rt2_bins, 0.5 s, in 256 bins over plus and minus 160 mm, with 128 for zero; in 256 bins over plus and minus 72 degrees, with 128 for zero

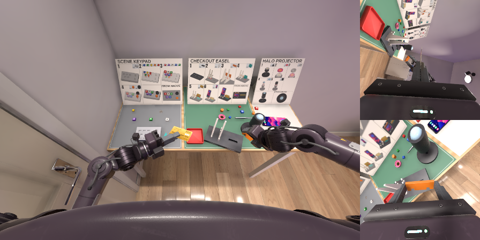R 454 -343 159, 53 -4 -85, -58 -74 -33, 73. L 406 14 254, 50 -86 -9, 17 0 98, 0. Base. Head 0 54. Camera 126 -1 754, 58 0 -81, 0 -100 0

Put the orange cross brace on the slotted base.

0 179 172 144 95 104 141 109 128 128 128 128 128 128 254 128 128 128 128 128
